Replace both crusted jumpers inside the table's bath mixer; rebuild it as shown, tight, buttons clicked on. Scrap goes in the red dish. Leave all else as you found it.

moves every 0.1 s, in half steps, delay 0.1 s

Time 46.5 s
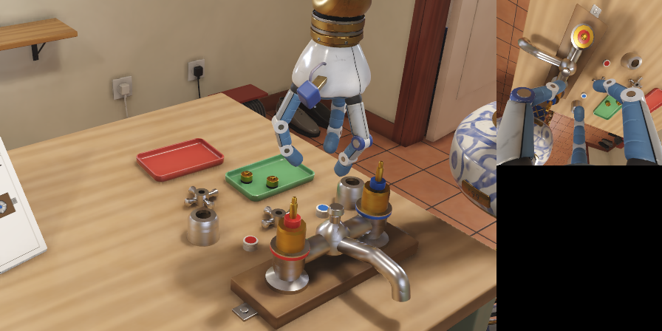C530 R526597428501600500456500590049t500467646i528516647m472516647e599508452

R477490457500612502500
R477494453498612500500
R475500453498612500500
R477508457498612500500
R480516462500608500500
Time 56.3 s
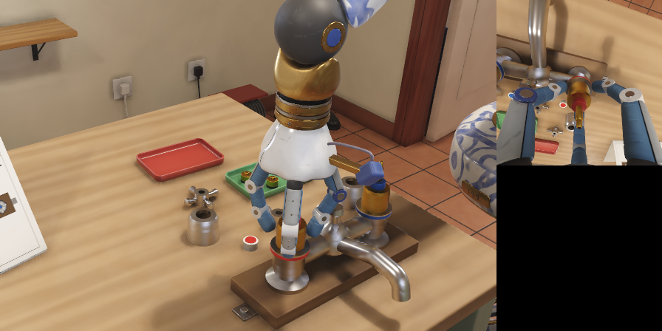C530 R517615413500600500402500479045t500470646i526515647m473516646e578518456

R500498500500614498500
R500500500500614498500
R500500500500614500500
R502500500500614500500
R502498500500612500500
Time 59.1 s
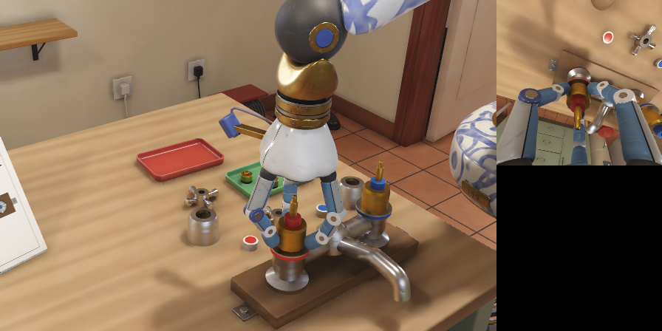C530 R517614413500600500583500556034t500475647i520511647m477513646e589524441

R500500500500424500500t500510496i490493495m510494496
R500500500500406500500t500511496i490492495m511494495
R500498500500394500500t500512495i489491494m513494495
R502498500500388500500t500513494i487490493m515493493
R502498500500388502500t500515494i485489492m516492493
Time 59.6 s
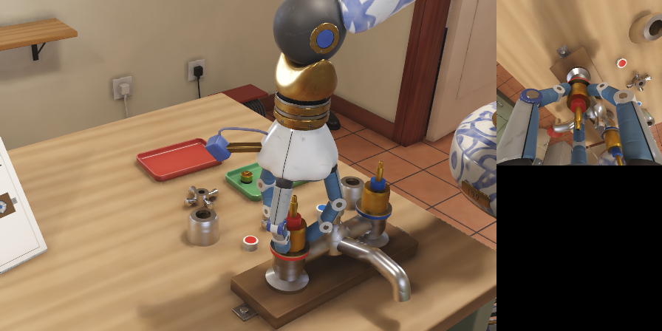C530 R517615413500600500519500598030t500477646i518511646m479512646e585521445

R502498502500388502500
R502498502500388500500i485489492
R502498502502386500500
R500498502500386500500
R500498502500388500500
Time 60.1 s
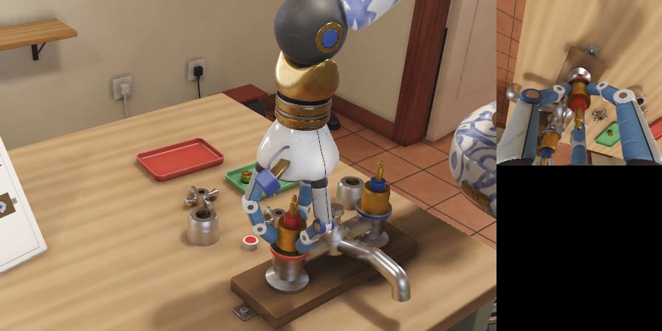C530 R517615412500600500426500567029t500477646i519511646m480512646e581519451

R500498504500388500500
R500498504500386502500i484489491m514491493
R500498504500386500500
R500498504502386500500
R498498504502388500500
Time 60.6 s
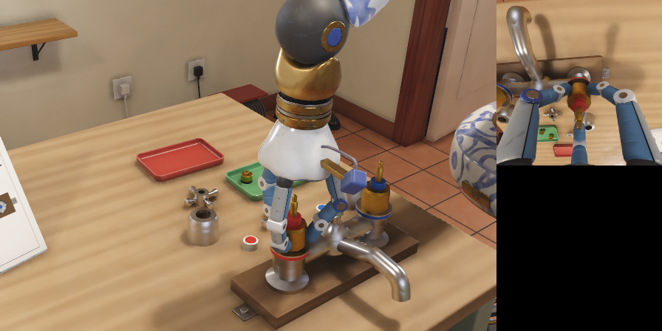C530 R518614412500600500404500472029t500477646i519511646m480512646e577518457

R498498504500388502500
R498498504500388502500
R498498502500388500500
R498498502502388500500
R498498502500388502500
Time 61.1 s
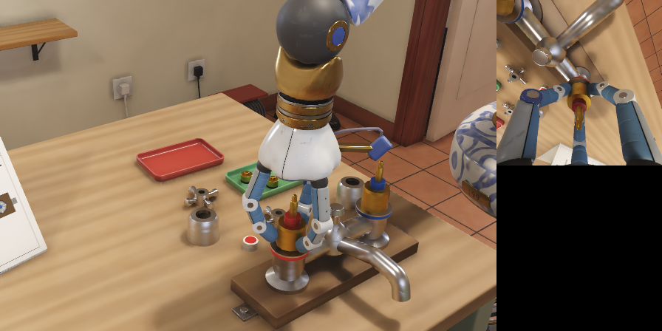C530 R518614412501600500474500403029t500477646i519511646m480512646e573519462

R498498502500388502500i485488491m513490493
R498498502500388500500
R498498502500388500500
R498498502500386502500
R498498500500386502500
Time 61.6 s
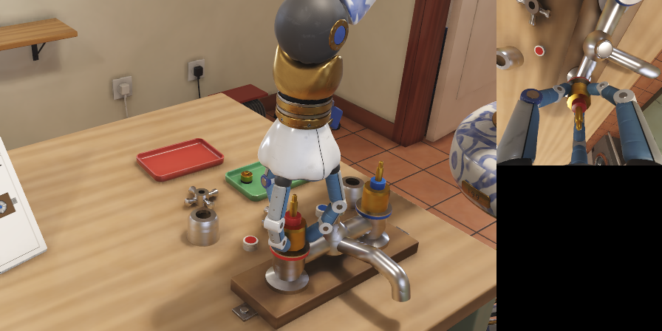C530 R518614413500600500568500427029t500477646i519511646m480512646e568520468

R498498500500386500500
R498498500500386500500
R498498500500388500500
R498500500500390502500
R500500500500396502500
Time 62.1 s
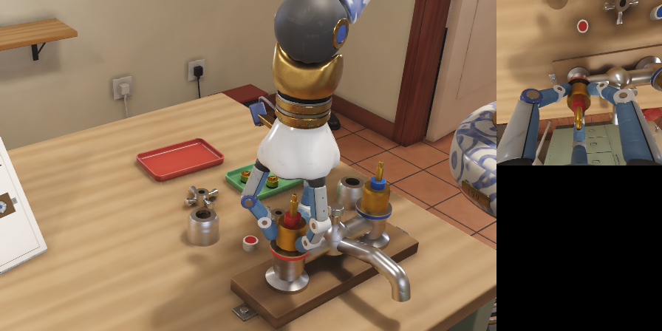C530 R517614413500600500598500520029t500477646i519511646m479512646e564523473

R500498500500406500500
R500498498500428500500i486487492
R500498500500450500500
R500500500500474500500
hold
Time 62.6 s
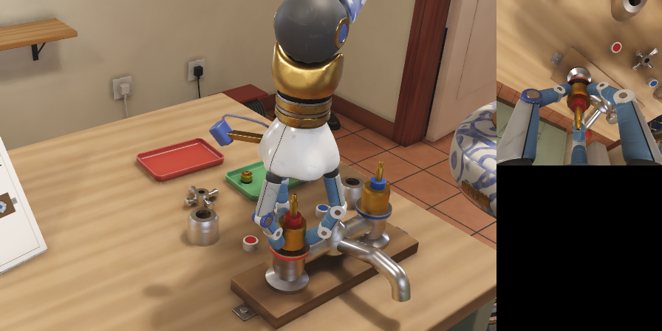C530 R517614413500600500564500577029t500477647i519511646m479512646e561525476

R500498500500498500500
hold
hold
Rt500511495i489490494m511493495
R500500500500504500500t500504499i496496499m504497499
R502500500500514500500t500499500i501500500m499500500
